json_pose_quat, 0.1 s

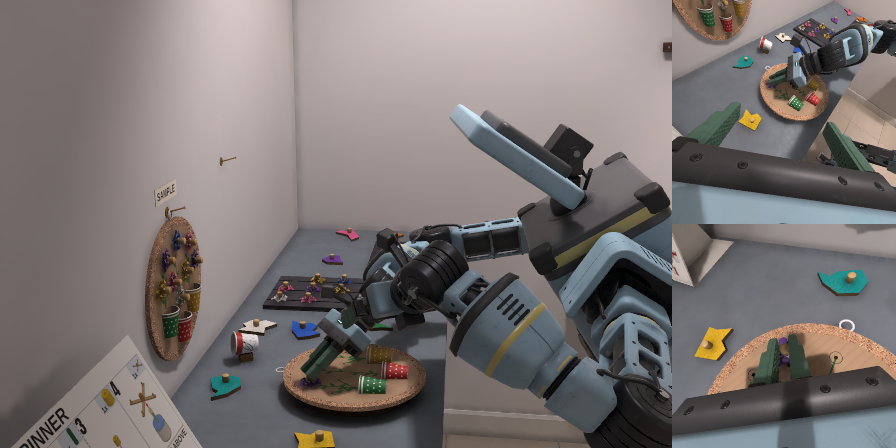R 624 141 846, 62 44 -65, 58 -81 0, 13. L 465 341 1049, 40 -71 -58, -86 -50 1, 110. Base. Camera 353 1472 1506, 16 -95 -26, -99 -16 -1
{"right": {"position": [0.624, 0.141, 0.846], "rotation": [0.127, -0.866, -0.276, -0.396], "gripper": 0.013}, "left": {"position": [0.465, 0.341, 1.049], "rotation": [0.231, 0.772, -0.442, 0.394], "gripper": 0.110}, "base": [0.000, 0.000, 0.000]}

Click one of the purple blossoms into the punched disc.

{"right": {"position": [0.624, 0.141, 0.845], "rotation": [0.128, -0.867, -0.281, -0.392], "gripper": 0.024}}
